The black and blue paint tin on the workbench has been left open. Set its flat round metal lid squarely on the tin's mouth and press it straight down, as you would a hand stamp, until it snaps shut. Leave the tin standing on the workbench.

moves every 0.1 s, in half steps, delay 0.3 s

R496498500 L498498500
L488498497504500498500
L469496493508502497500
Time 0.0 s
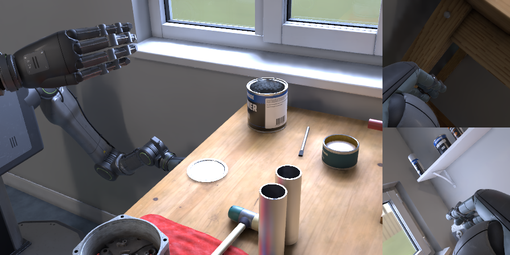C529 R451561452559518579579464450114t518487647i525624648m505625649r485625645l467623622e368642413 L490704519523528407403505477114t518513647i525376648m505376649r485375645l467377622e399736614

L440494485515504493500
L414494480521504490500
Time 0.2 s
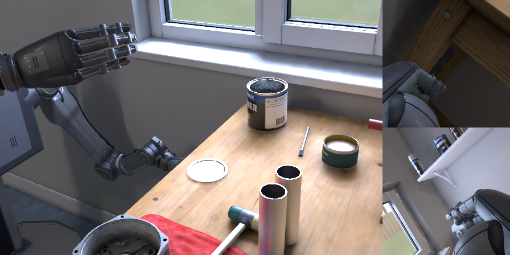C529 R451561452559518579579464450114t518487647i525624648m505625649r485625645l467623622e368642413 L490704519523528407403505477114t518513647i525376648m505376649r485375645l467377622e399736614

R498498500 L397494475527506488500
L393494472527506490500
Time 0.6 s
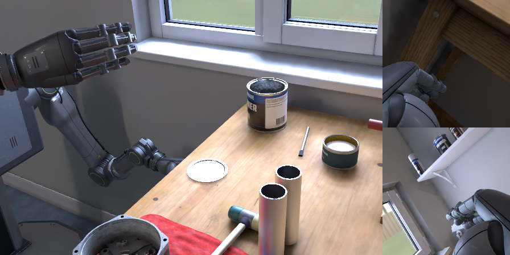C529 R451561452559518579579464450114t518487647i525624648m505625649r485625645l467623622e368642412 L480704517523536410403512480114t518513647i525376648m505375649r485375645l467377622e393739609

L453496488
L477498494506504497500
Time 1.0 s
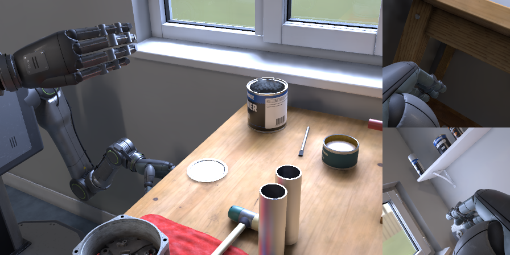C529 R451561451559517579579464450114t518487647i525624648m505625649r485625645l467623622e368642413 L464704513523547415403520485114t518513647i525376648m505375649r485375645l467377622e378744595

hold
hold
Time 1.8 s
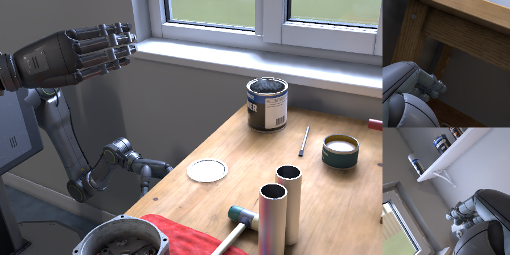C529 R451561451559518579579464450114t518487647i525624648m505625649r485625645l467623622e368642413 L462704513523548415403521486114t518513647i525376648m505375649r485375645l467377622e376745592

R498474500e500478502 L498472500e502474498
R496454502e500460502 L498454500e502458498
R496440502e502446502 L498440502e508448497
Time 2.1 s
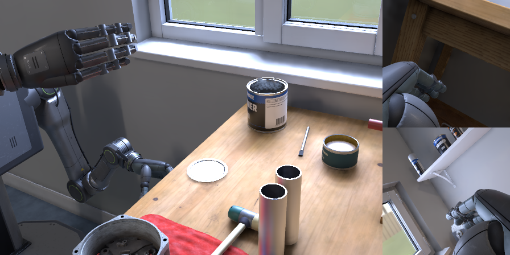C529 R451561451559518579579464450114t518487647i525624648m505625649r485625645l467623622e368642413 L462704513523548415403521486114t518513647i525376648m505375649r485375645l467377622e376745592

R496434502e502440502 L498436502e512446497
R498440500e502446502 L500442502e508448499
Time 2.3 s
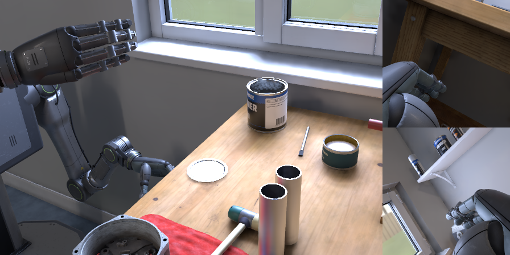C529 R451559451559517579579464450114t518487647i525624648m505625649r485625645l467623622e368640413 L462701512523548415403521486114t518513647i525376648m505375649r485375645l467377622e376743592

R498446502e502450502 L500446500e504448498
R498448502e500452502 L498448500e500448498
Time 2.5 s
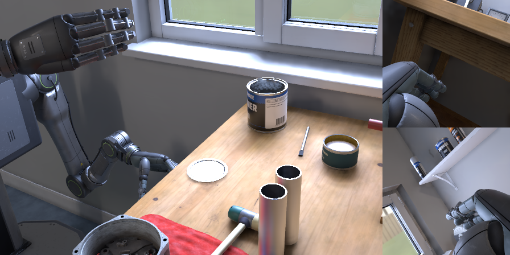C529 R451553451559517579579464450114t518487647i525624648m505625649r485625645l467623622e368635413 L462695513523548415403521486114t518513647i525376648m505375649r485375645l467377622e377739592

R496448502e500452502 L498448500e500448498
R496448502e500452502 L498448500e500448500
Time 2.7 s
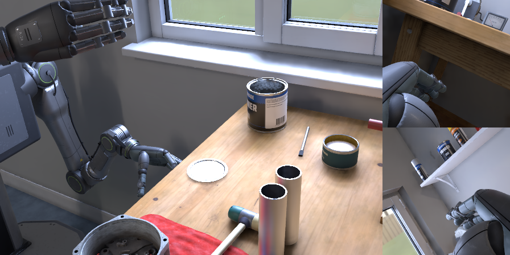C529 R451548451559518579579464450114t518487647i525624648m505625649r485625645l467623622e368630413 L462690513523548415403521486114t518513647i525376648m505375649r485375645l467377622e378734592

R496454502e500458500 L498454500e496450500
R498466500e500470500 L498468500e490458501
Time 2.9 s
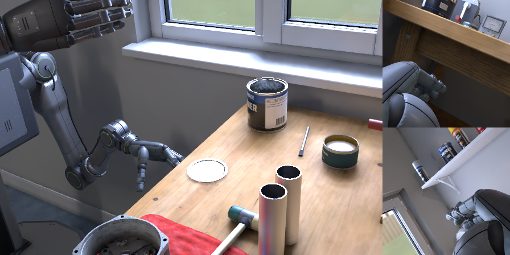C529 R451544451559518579579464450114t518487647i525624648m505625649r485625645l467623622e368625413 L462686512523548415403521486114t518513647i525376648m505375649r485375645l467377622e378729592

hold
hold
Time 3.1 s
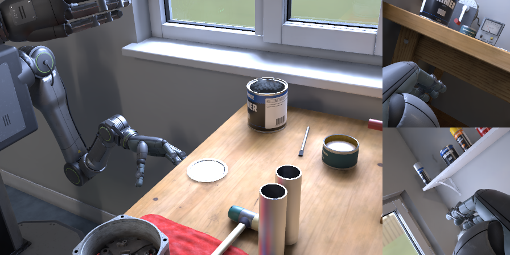C529 R451539451559518579579464450114t518487647i525624648m505625649r485625645l467623622e368621413 L462681512522548415403521486114t518513647i525376648m505375649r485375645l467377622e378725592

hold
R498498502 L500496502
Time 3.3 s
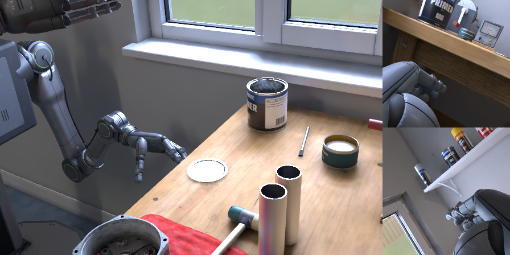C529 R450536452559518579579464450114t518487647i525624648m505625649r485625645l467623622e368617413 L462679512522548415403521486114t518513647i525376648m505375649r485375645l467377622e377721592

hold
hold
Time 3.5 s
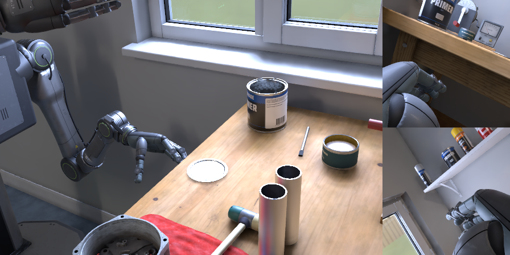C529 R451536451559518579579464450114t518487647i525624648m505625649r485625645l467623622e368617412 L462679512522548415403521486114t518513647i525376648m505375649r485375645l467377622e376720592

hold
Li501500500r500508501l500501501
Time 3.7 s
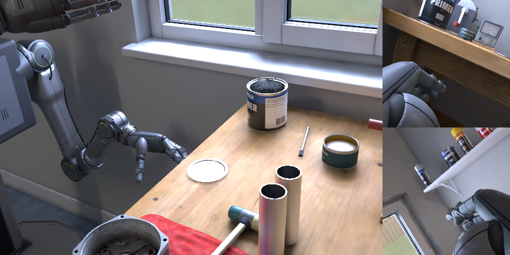C529 R451536451559518579579464450114t518487647i525624648m505625649r485625645l467623622e368617413 L462679512522548415403521486114t518513647i525376648m505375649r485375645l467377622e376720592

Li502500500m501500500r500538497l502521507
Li503500500m502500500r502572468l506557500
Lm503500500r503564443l508574469
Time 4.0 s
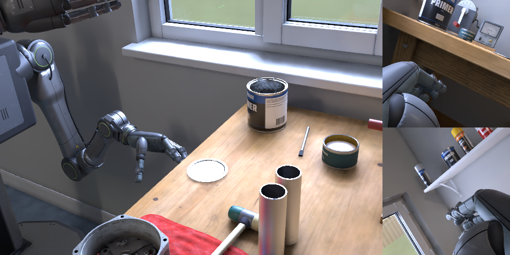C529 R451536452559518579579464450114t518487647i525624648m505625649r485625645l467623622e368617413 L462679513523548415403521486114t518513647i525376648m505375649r485375645l467377622e376720592

Lm502500500r502536444l505551446
Lr501508469l502518452
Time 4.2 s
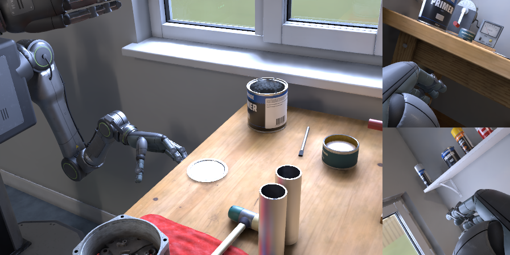C529 R451536451559518579579464450114t518487647i525624648m505625649r485625645l467623622e368617413 L462679513523548415403521486114t518513647i526376649m505375649r485388646l467382625e376720592

Ll500500476
Lr501500497l501500496
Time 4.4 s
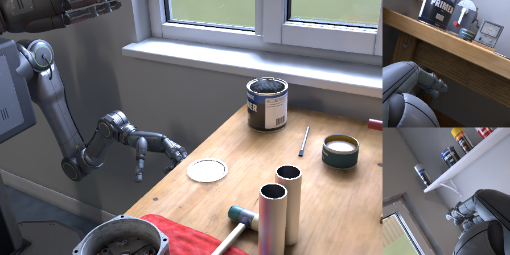C529 R451536451559518579579464450114t518487647i525624648m505625649r485625645l467623622e368617413 L462679513523548415403521486114t518513647i528376648m507376649r487445615l472435621e376720592

L500488498502500498500t500497501i500504501m500503500r501499494l501500497
L501470494508502497500m500501500l501500497
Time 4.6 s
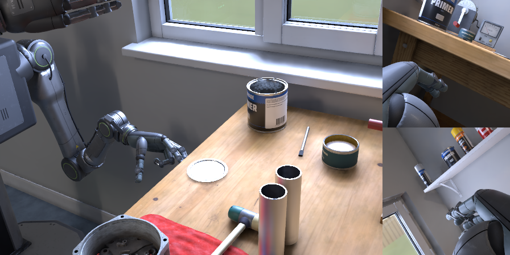C529 R451536451559518579579464450114t518487647i525624648m505625649r485625645l467623622e368617413 L462679513523548415403521486114t518513647i528376648m508376649r487453586l474454579e376720592

L505444488514502495500t500486504i500509503m500507501r500500496
L510416479521504492500t500499500i500501500m500502500r500500499
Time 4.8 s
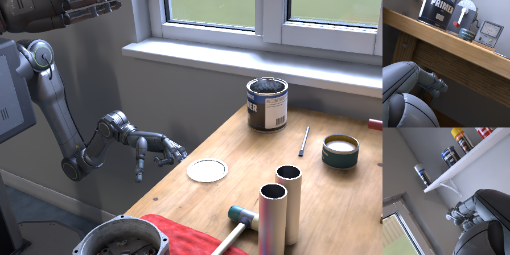C529 R451536451559518579579464450114t518487647i525624648m505625649r485625645l467623622e368617413 L462679513523548415403521486114t518513647i528376648m508376649r488453584l474454574e376720592

L513392471527506488500t500496501i500502500m500503500
L519376464533508485500t500487502i500506500m500507500r500499497l500499497
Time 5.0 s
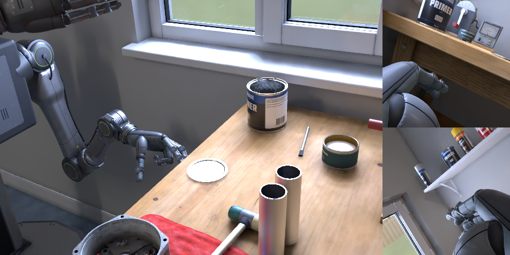C529 R451536452559518579579464450114t518487647i525624648m505625649r485625645l467623622e368617413 L462677512523549416403522487114t518511648i528379649m508377649r489452579l475453572e378719591

L522374458537508485500t500502499i500498499m500500499r499500500l500500501
L526376449539508484500m500498500r500500501l500500501
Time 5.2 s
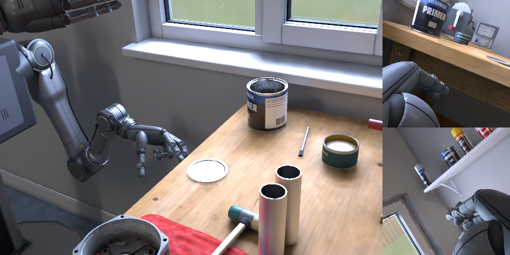C529 R451536452559518579579464450114t518487647i525624648m505625649r485625645l467623622e368617413 L463671511523553419404524489104t518504649i528383651m508381650r488452578l475454571e385717587

L527384441541508484500
L532392433541508482500
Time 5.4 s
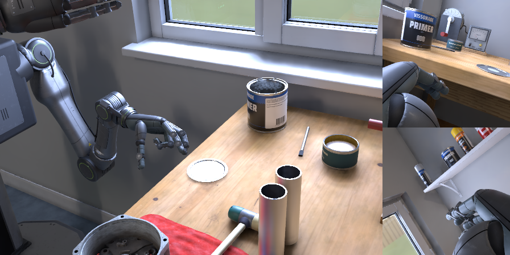C529 R451536451559518579579464450114t518487647i525624648m505625649r485625645l467623622e368617413 L465661508524560423405530493102t518503649i528384650m508382649r489452578l475453570e398712580

L539402424541508482500
L546416413541508482500
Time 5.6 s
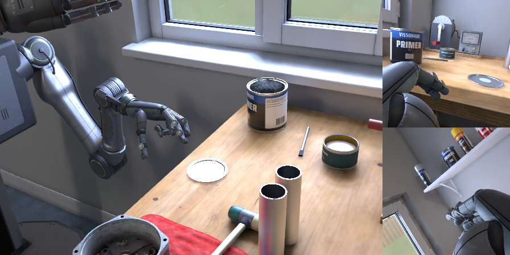C529 R451536452559518579579464450114t518487647i525624648m505625649r485625645l467623622e368617413 L467650504525567430406535499104t518504649i528382649m508382649r488452578l475453571e411703571

L550432407541508482500
L552452405537508483500
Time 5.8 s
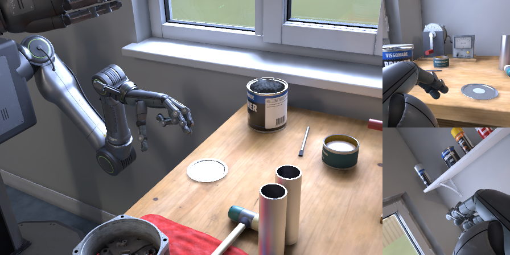C529 R451536451559517579579464450114t518487647i525624648m505625649r485625645l467623622e368617413 L470641498527574438408539506110t518508648i528381649m508380649r489452579l475453571e421692560

L546468413533506485500
L538484432523504488500
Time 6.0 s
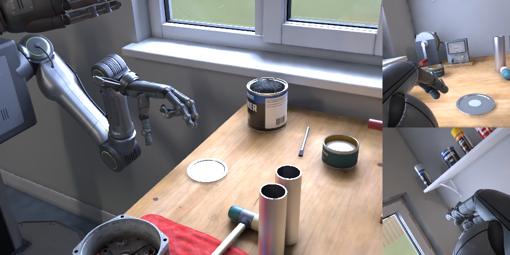C529 R451536451559517579579464450114t518487647i525624648m505625649r485625645l467623622e368617413 L475634491530580447411543514110t518508648i528380649m508380649r489452579l475453571e426682551

L524492454515504491500
hold
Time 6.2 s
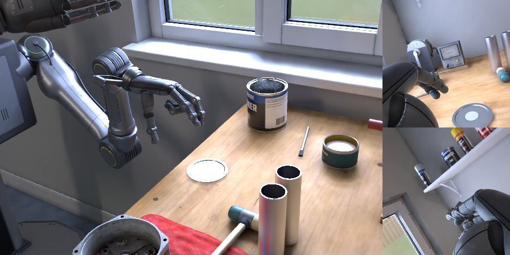C529 R451536451559517579578464450114t518487647i525624648m505625649r485625645l467623622e368617413 L479629483532584457413545522110t518508648i528380649m508380649r489452579l475453571e428674543

L503498494
hold
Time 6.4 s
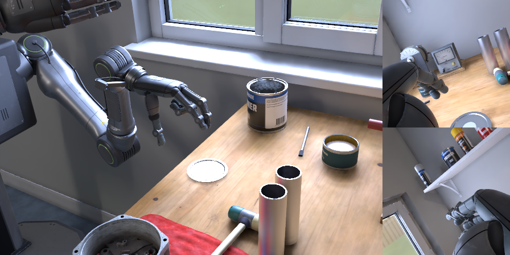C529 R451536451559517579578464450114t518487647i525624648m505625649r485625645l467623622e368617413 L483627476535587464415545527110t518508648i528380649m508380649r489452579l475453571e428669537

hold
hold
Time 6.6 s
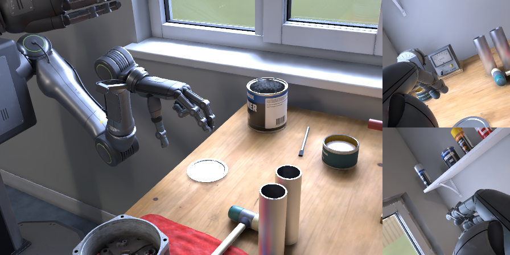C529 R451536451559517579579464450114t518487647i525624648m505625649r485625645l467623622e368617412 L485627473536587466416546530110t518508648i528380649m508380649r489452579l475453571e428667535

hold
hold
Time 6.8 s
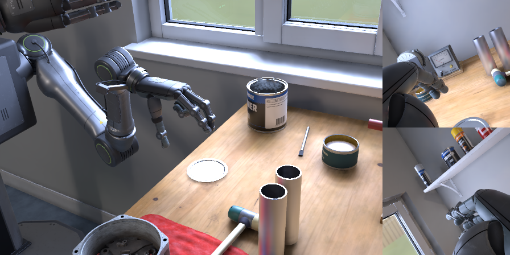C529 R451536451559517579579464450114t518487647i525624648m505625649r485625645l467623622e368617412 L485627473536587466417546530110t518508648i528380649m508380649r489452579l475453571e427668535

L500498504
hold
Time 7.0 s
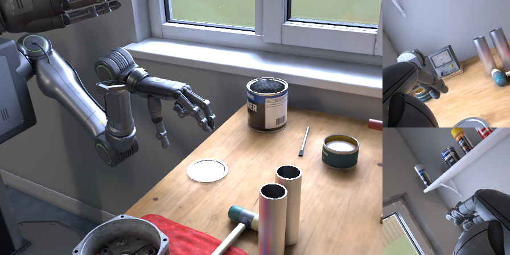C529 R451536451559517579579464450114t518487647i525624648m505625649r485625645l467623622e368617412 L485627473536587466417547530110t518508648i528380649m508380649r489452579l475453571e427668535

hold
hold
L504502498504500504500
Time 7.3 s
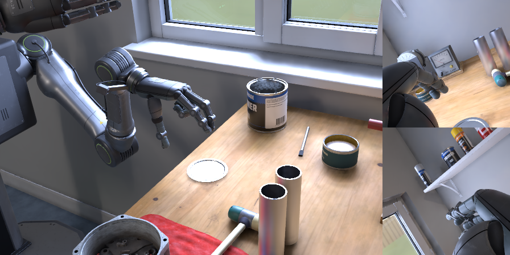C529 R450536451559517579579464450114t518487647i525624648m505625649r485625645l467623622e368617412 L485627473536587466417547530110t518508648i528380649m508380649r489452579l475453571e427668535

L510508495509500509500
L519514488516500517500
L525520486520498522500
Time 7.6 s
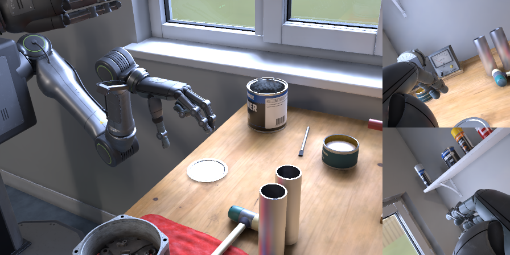C529 R451536451559517579579464450114t518487647i525624648m505625649r485625645l467623622e368617412 L485627474536587466417547530110t518508648i528380649m508380649r489452579l475453571e427668536

L530522481525500528500
L530524481527500530500
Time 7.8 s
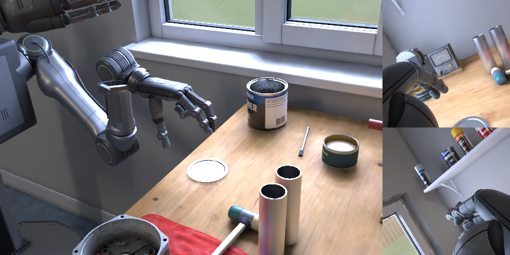C529 R451536451559517579579464450114t518487647i525624648m505625649r485625645l467623622e368617412 L486628473535588468416544531110t518508648i528380649m508380649r489452579l475453571e428666535

L529522483529500530500
L525524484529500530500
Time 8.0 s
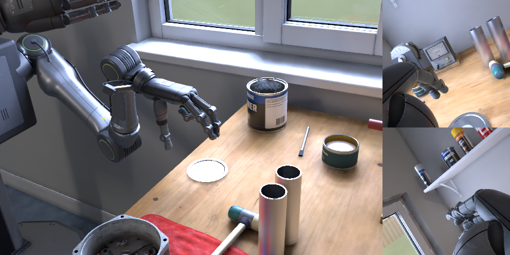C529 R451536451559517579579464450114t518487647i525624648m505625649r485625645l467623622e368617412 L488630472529592473413537533110t518508648i528380649m508380649r489452579l475453571e431663535

L525526486524498526500
L525532486520498522500
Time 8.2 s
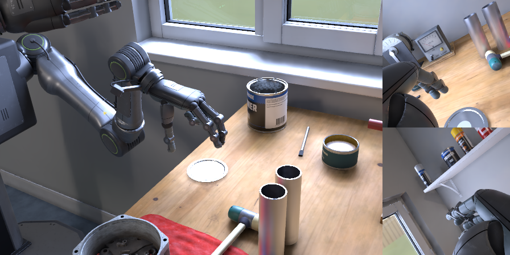C529 R451536451559517579578464450114t518487647i525624648m505625649r485625645l467623622e368617412 L490632470520596481410526536110t518508648i528380649m508380649r489452579l475453571e434656534

L519538488511500513500
L513540493
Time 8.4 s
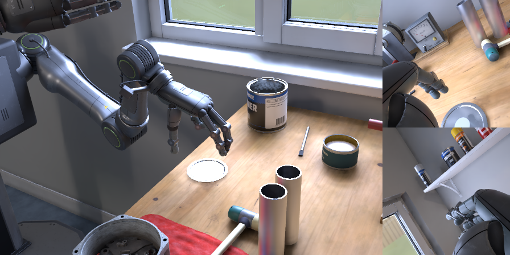C529 R451536451559517579578464450114t518487647i525624648m505625649r485625645l467623622e368617412 L492635469511599490408514537110t518508648i528380649m508380649r489452579l475453571e436650533

L508536497
L502528500
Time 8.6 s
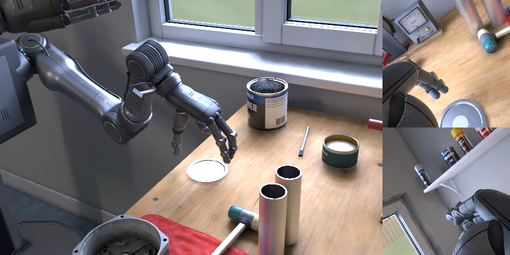C529 R451536451559517579578464450114t518487647i525624648m505625649r485625645l467623622e368617412 L494638468503600498407504537110t518508648i528380649m508380649r489452579l475453571e438645531

L500514500
hold
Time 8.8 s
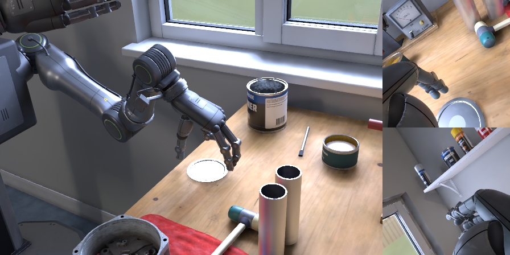C529 R451536451559517579579464450114t518487647i525624648m505625649r485625645l467623622e368617412 L496642467500600500407500538110t518508648i528380649m508380649r489452579l475453571e438644531

L498502502
hold
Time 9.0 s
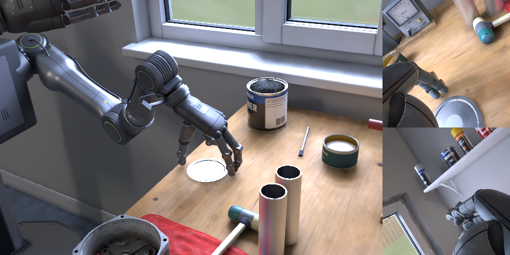C529 R451536451559518579579464450114t518487647i525624648m505625649r485625645l467623622e368617412 L496645467501600500407501538110t518508648i528380649m508380649r489452579l475453571e437646531

hold
L498498502t500497500i500502500m500502500
